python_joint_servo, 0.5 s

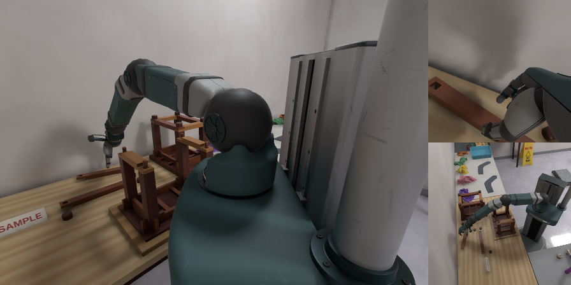R joints 43 73 55 14 19, 630 -505 858, 17 11 -98, 52 -85 -1, 26, tips 15 18 125, 15 76 125, 6 43 74. Torso joints 701. Base. Camera 78 344 1267, 6 -94 -33, -100 -6 0
arm.servo_j([0.758, 1.269, 0.966, 0.239, 0.332])
arm.gripper.move(0.026)
arm.move_thumb(0.015, 0.018, 0.125)
arm.move_index(0.015, 0.076, 0.125)
arm.move_middle(0.006, 0.043, 0.074)
torso.move(0.701)
base.move(0.000, 0.000, 0.000)

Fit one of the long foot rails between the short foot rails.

arm.servo_j([0.753, 1.303, 0.944, 0.222, 0.336])
arm.gripper.move(0.027)
arm.move_middle(0.006, 0.044, 0.073)
